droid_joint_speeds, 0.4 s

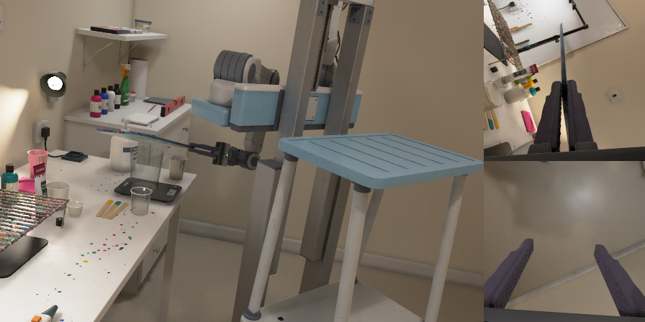R joints 50 21 112 0 46 30, 529 -482 1146, 0 0 -100, 98 18 0, 80. L joints -59 93 103 -36 90 84, 452 180 980, 11 97 22, 24 -24 94, 7. Torso joints 869. Camera -828 1061 1408, 73 -63 -28, -61 -78 15

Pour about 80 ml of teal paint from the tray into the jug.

[0.00, 0.00, 0.00, 0.00, 0.00, 0.00, 0.00, 0.00, -0.02, 0.02, 0.00, 0.00, -0.04, 1.00, 0.000]
